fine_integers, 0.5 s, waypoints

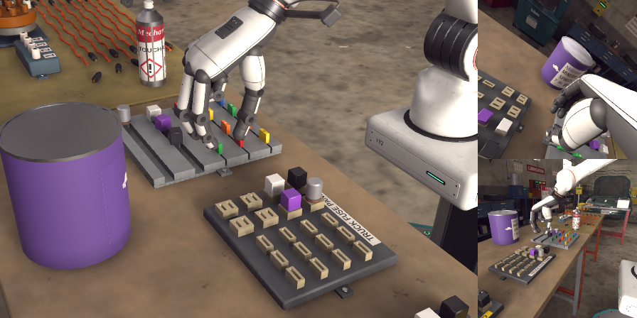R 604 15 83, 0 0 -100, 100 -8 0, 31, tips 22 40 177, 34 93 178, 9 92 178, -14 57 94, -30 56 84. Base. Camera 1001 733 532, -43 -74 -52, -87 50 2
60440,1490,8306,-23124,-21257,-54,3074,2186,4048,17670,3359,9263,17842,920,9241,17815,-1386,5696,9356,-2994,5575,8437,0,0,0

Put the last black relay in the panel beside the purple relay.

62590,-11825,6379,-24484,-19668,240,3089,2220,4003,17657,3354,9256,17844,918,9250,17821,-1359,5643,9292,-2960,5575,8459,14,5,-1
